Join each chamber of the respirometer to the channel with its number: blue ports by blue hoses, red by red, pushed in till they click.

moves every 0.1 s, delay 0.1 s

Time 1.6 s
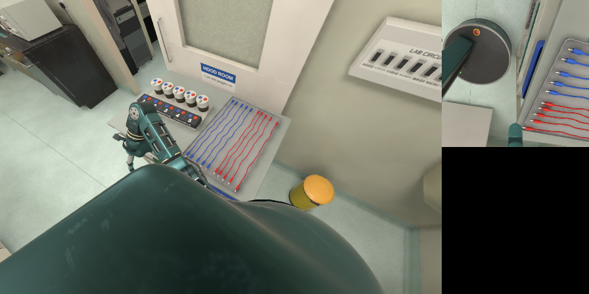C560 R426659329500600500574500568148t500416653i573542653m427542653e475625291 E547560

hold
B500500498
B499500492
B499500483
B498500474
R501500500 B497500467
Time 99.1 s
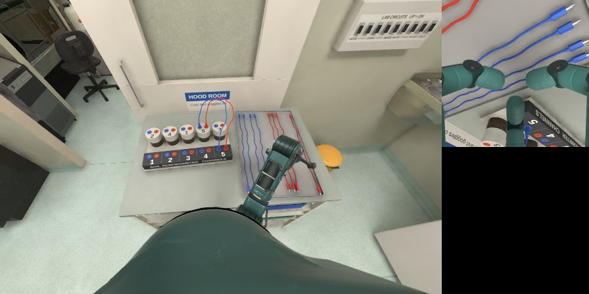C554 R568662341495598518410504456024t500480637i517510636m482510637e522641277 E492554

R537536494496498500500
R532533495496498499500
R525526496497499499500
R515516498
R506506499
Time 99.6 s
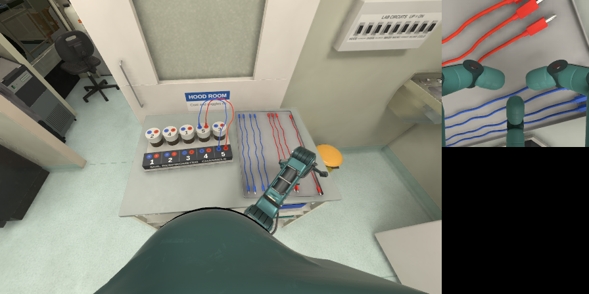C554 R583678338494599511411500453024t500480637i517510636m482510637e527639276 E492554

hold
hold
R499500500
hold
R500502501
R502508505503500499500
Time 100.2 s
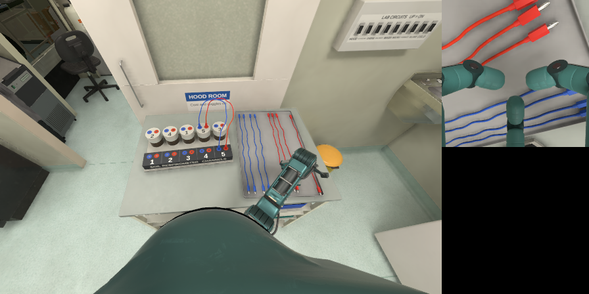C554 R583678338495599512411501454024t500480637i517510636m482510637e527639276 E492554

R505515511508500498500
R508524516512500497500
R510528518513500496500
R508526514511500497500
R505522508507500498500
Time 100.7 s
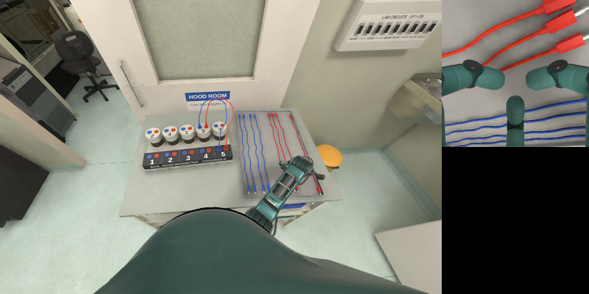C554 R587689345500596528412513454024t500480637i517510636m482510637e526641274 E492554

R502519503
R499516501
R492510501
R485503502
R483500502
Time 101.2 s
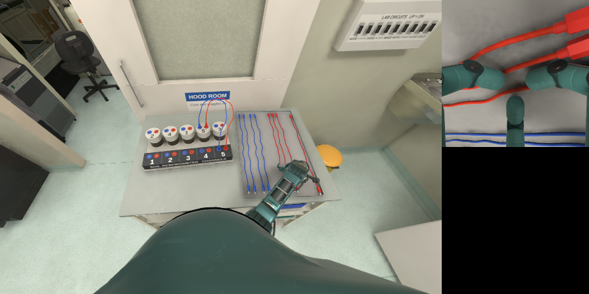C554 R587697347501595532412516455024t500480637i517510636m482510637e525641273 E492554

R484499502
R491491501499500500500
R499483499497499500500
R501485497492499500500
R499492494486499500500
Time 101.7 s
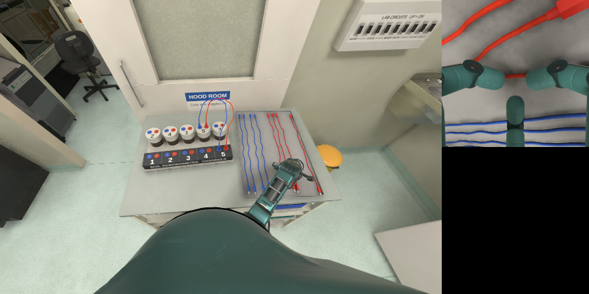C554 R581693347501595530412515454024t500480637i517510636m482510637e522643272 E492554

R498496493483499500500
R498498493483499500500
R497498493483499500500
R497497492483499500500
R498497492483499500500
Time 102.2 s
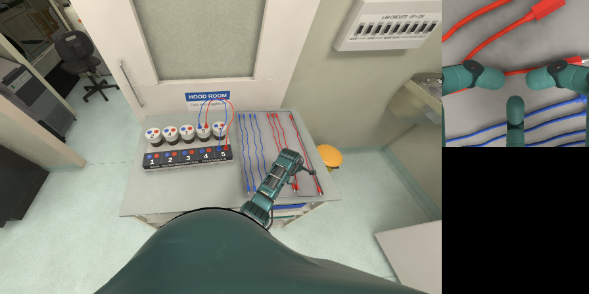C554 R580691343500600502413501450024t500480637i517510636m482510637e525638280 E492554

R498498493483498500500
R497498493483498500500
R497498493484499500500
R498498494487499500500
R499499496491499500500
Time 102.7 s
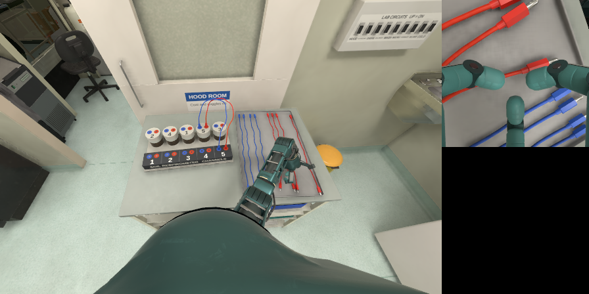C554 R579689338501596471414485450024t500480637i517510636m482510637e528631290 E492554

R499499498495500500500
hold
hold
hold
R499503498500504500500
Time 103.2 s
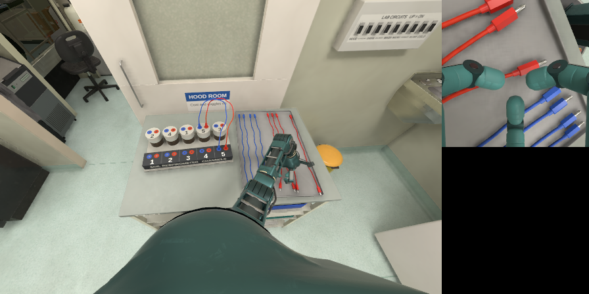C554 R578689337501593462415481451024t500480637i517510636m482510637e528629294 E492554

R498505497500508500500
R498507496500512500500
R497509495500515500500
R497510495500514500500
R498511496500512500500
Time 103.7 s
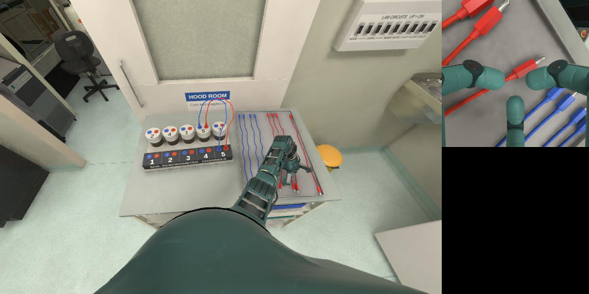C554 R577693335493593463407481469024t500480637i517510636m482510637e529627295 E492554

R499513497500507500500
R499514499501503500500
R499509500
R500503500
hold
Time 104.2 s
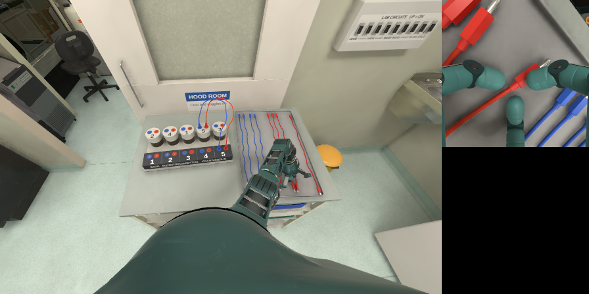C554 R576698334490593464404481478024t500480636i518510636m482510637e531625297 E492554

Ri500500501
Rt500502500i498499501m503499500
R500504500t500505500i496498501m504497500
R500506500
R500508500t500504500m504497500
R500509500t500504500m504497500
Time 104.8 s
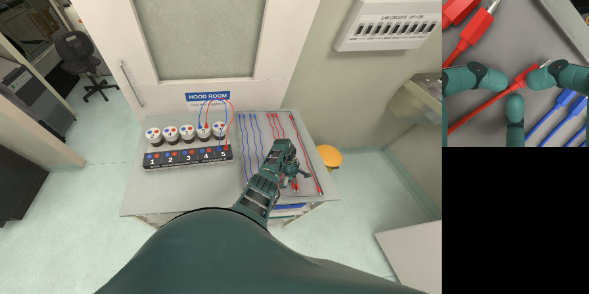C554 R577698334490593464404481478018t500484636i518510635m486508637e532624298 E492554

R500510500t500504500m504497500
R500510501t500504500i501501502m504497500
R500510501t500504500m502499500
Rt500504500i501501502m499500500
Rt500501499i499499501m502499499
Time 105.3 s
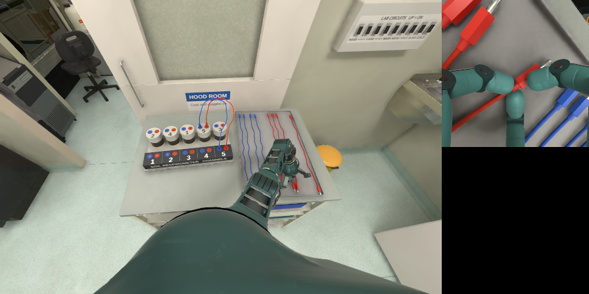C554 R577698335490593464404481478013t500490636i519511634m490506636e532624298 E492554

Rt500502498i496498500m505497497
hold
hold
R499509499499500500500
R499508499
R499504499
